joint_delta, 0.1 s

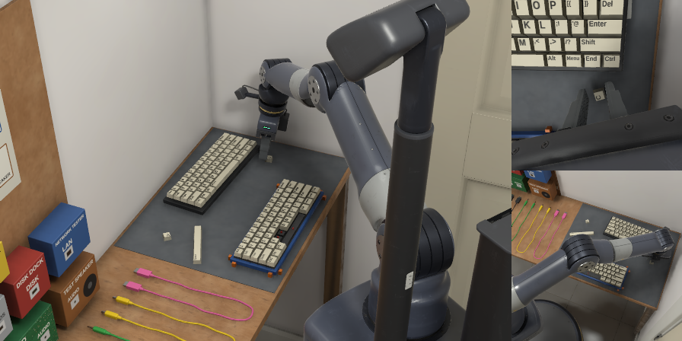R joints 12 72 37 8 67 -62, 714 -109 31, 9 11 -99, 74 -68 0, 28. Torso joints 497. Base. Camera -745 835 1252, 68 -43 -59, -54 -84 -2

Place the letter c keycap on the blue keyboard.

R501506498500496499500 B500500500
